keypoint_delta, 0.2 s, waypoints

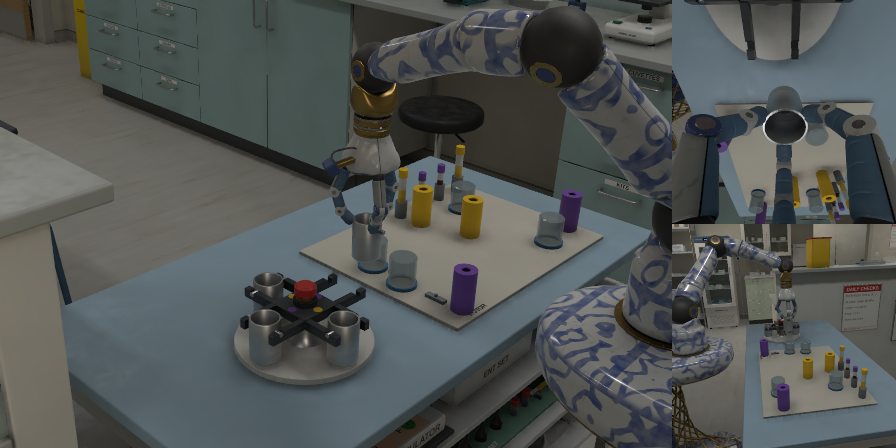R 70 600 1256, 0 100 1, -27 -1 96, 40, tips 0 -27 145, 25 14 146, -24 14 146. Base. Camera 764, 1 44 90, 100 -3 0

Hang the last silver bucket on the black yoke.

R465506443494499511502501485t500531483i459477469m541478470 B500500499
